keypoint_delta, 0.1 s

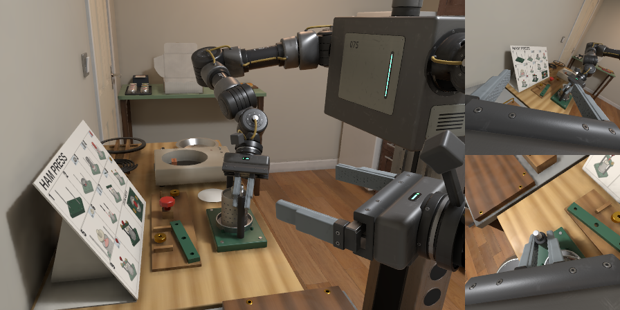R 29 410 794, -13 75 -65, -98 0 19, 17. L 104 186 394, -70 7 71, 71 -9 70, 110. Camera 1364, 1 34 94, 100 -2 0

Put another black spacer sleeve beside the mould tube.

R500503500493500501507500498 L500500500
